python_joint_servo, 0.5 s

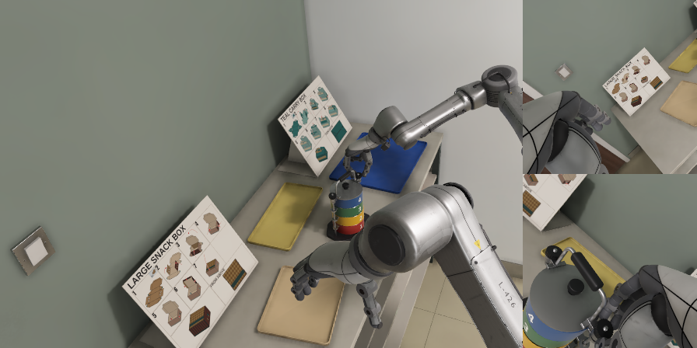R joints 38 99 -49 115 64 -48 55, 591 -538 999, 0 0 -100, 98 -19 0, 20, tips 16 33 134, 26 71 136, 7 68 136, -11 43 71. L joints 95 76 -38 90 102 -99 14, 604 349 1393, 0 -1 -100, -87 50 0, 104, tips 9 10 133, 25 -112 135, 7 -113 135, -11 -113 131. Torso joints 703. Base. Camera 558 852 1995, 22 -80 -56, -98 -16 -15
right.servo_j([0.667, 1.731, -0.864, 2.006, 1.119, -0.838, 0.954])
right.gripper.move(0.020)
right.move_thumb(0.016, 0.033, 0.134)
right.move_index(0.026, 0.071, 0.136)
right.move_middle(0.007, 0.068, 0.136)
right.move_ring(-0.011, 0.043, 0.071)
left.servo_j([1.650, 1.334, -0.657, 1.572, 1.786, -1.722, 0.252])
left.gripper.move(0.104)
left.move_thumb(0.009, 0.010, 0.133)
left.move_index(0.025, -0.112, 0.135)
left.move_middle(0.007, -0.113, 0.135)
left.move_ring(-0.011, -0.113, 0.131)
torso.move(0.703)
base.move(0.000, 0.000, 0.000)

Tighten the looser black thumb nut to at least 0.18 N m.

right.servo_j([0.768, 1.589, -0.891, 2.043, 0.923, -1.372, 1.613])
right.gripper.move(0.000)
right.move_thumb(0.017, 0.053, 0.128)
right.move_index(0.024, 0.059, 0.133)
right.move_middle(0.006, 0.059, 0.132)
right.move_ring(-0.011, 0.043, 0.068)
left.servo_j([1.652, 1.331, -0.658, 1.567, 1.784, -1.723, 0.250])
